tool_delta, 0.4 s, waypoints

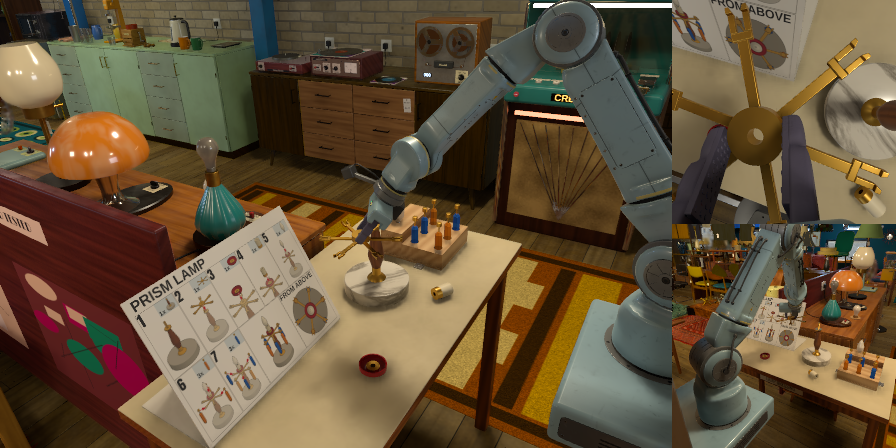R 28 514 941, -56 82 6, 11 0 99, 37. Camera 760, -3 47 88, 100 6 0

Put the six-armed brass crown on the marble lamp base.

R492600476494500509463
